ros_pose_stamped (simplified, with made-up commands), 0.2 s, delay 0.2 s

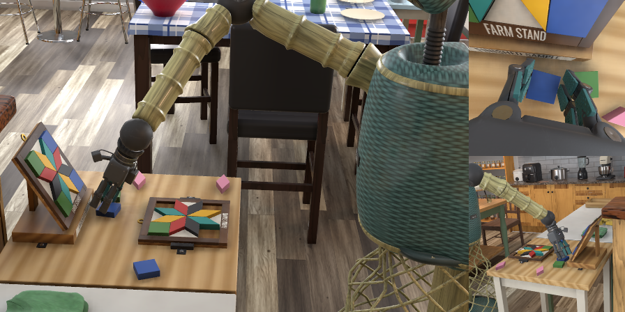R 880 -33 40, 42 -6 -90, -16 -99 0, 53. Camera 441 1729 1021, 4 -90 -42, -100 -6 3
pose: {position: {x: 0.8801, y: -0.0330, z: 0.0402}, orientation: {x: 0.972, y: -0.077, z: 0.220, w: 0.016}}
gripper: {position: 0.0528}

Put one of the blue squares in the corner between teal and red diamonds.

pose: {position: {x: 0.8616, y: -0.0356, z: 0.0758}, orientation: {x: 0.973, y: -0.063, z: 0.220, w: 0.013}}
gripper: {position: 0.0430}
